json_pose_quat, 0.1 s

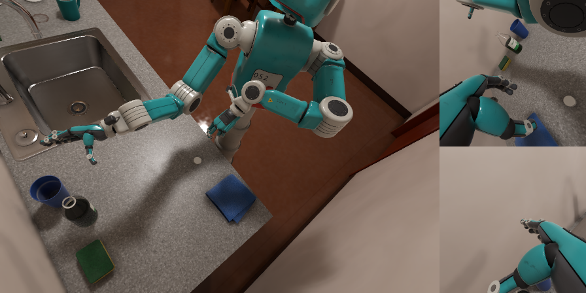R 449 -439 303, 95 -20 -22, -21 -98 0, 63, tips 10 -24 70, 14 87 72, 3 88 71, -8 87 69, -21 81 57. L 253 -123 228, 0 0 -100, -71 71 0, 44, tips 10 -4 82, 16 -58 83, 4 -58 83, -6 -27 43, -14 -26 39. Camera 643 -200 787, -52 14 -85, -11 97 22
{"right": {"position": [0.449, -0.439, 0.303], "rotation": [0.066, 0.776, -0.082, 0.622], "gripper": 0.063, "thumb": [0.010, -0.024, 0.070], "index": [0.014, 0.087, 0.072], "middle": [0.003, 0.088, 0.071], "ring": [-0.008, 0.087, 0.069], "little": [-0.021, 0.081, 0.057]}, "left": {"position": [0.253, -0.123, 0.228], "rotation": [0.001, 0.383, -0.924, 0.000], "gripper": 0.044, "thumb": [0.010, -0.004, 0.082], "index": [0.016, -0.058, 0.083], "middle": [0.004, -0.058, 0.083], "ring": [-0.006, -0.027, 0.043], "little": [-0.014, -0.026, 0.039]}}

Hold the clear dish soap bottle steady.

{"right": {"position": [0.449, -0.438, 0.297], "index": [0.014, 0.089, 0.069], "ring": [-0.008, 0.088, 0.069], "little": [-0.021, 0.083, 0.054]}, "left": {"position": [0.252, -0.123, 0.222], "thumb": [0.010, -0.005, 0.082], "index": [0.015, -0.059, 0.083], "middle": [0.004, -0.059, 0.083], "little": [-0.014, -0.026, 0.040]}}
